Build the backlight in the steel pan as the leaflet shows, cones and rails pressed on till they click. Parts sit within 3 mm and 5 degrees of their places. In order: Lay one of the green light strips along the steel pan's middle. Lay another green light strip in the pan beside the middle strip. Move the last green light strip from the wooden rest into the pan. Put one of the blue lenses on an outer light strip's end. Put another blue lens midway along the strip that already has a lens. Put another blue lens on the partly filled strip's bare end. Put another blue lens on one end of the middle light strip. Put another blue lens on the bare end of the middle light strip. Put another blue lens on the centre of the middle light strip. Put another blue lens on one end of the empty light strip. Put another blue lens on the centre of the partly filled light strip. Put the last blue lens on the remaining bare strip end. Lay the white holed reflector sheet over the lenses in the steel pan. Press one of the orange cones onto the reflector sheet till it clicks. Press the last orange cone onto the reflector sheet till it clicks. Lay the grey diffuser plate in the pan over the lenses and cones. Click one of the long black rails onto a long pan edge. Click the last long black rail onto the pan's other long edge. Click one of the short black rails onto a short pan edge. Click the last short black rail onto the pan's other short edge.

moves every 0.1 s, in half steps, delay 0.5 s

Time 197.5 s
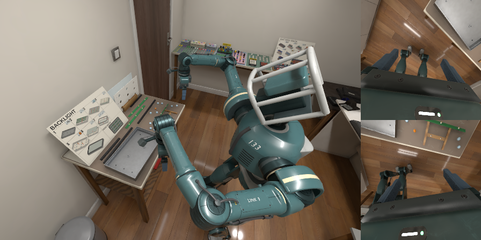C544 R508643464500600500492500600110e577604491 L484655353499600500490500600110e518611287

hold
R500496500 L500494500
R500482500e500482500 L500482500e500482500
R500466500e500464500 L500466500e500464500
R500454500e500454500 L500454500e500456500
R500446500e501450498 L500446500e502452501
R500454500e501456498 L500454500e502456501
R500460500e500462500 L500460500e500462500
R500462500e500462500 L500462500e500462500
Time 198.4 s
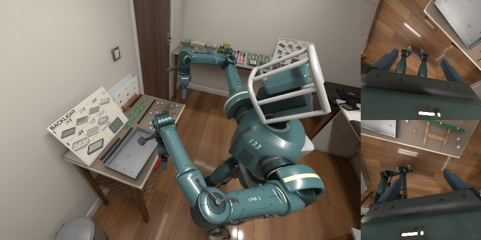C544 R508639464500600500492500600110e577600491 L484651353499600500490500600110e518607287

R500464500e500462500 L500464500e500462500
R500470500e499468502 L500472500e498466499
R500484500e500480504 L500484500e498478499
L500496500
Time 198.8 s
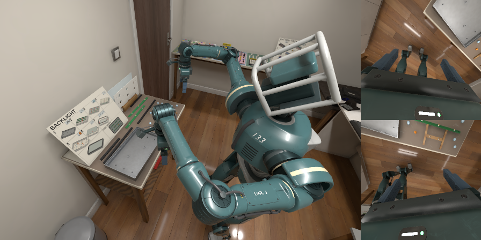C544 R508629464500600500492500600110e577590490 L484641353499600500491500600110e518598287

hold
hold
hold
hold
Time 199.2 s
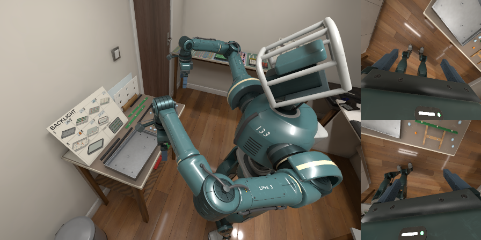C544 R508623464500600500492500600110e577583491 L484635353499600500491500600110e518591287

B502498500
B507493501
B514487501
B521481501
B526476502
